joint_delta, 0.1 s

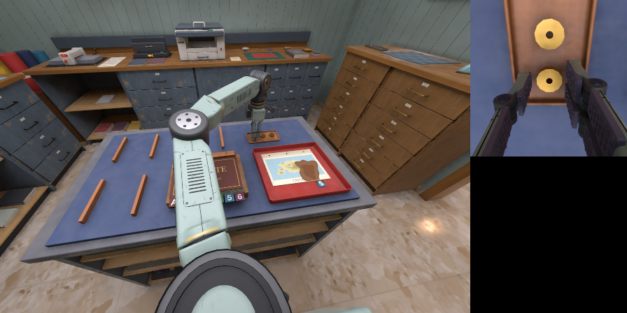R joints -13 102 93 63 78 93 41, 836 -204 885, 0 0 -100, -100 1 0, 36. Torso joints 617. Base. Camera 236 -13 1349, 70 -11 -71, -16 -99 0

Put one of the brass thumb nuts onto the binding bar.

R497496502506502495498500 B500500500
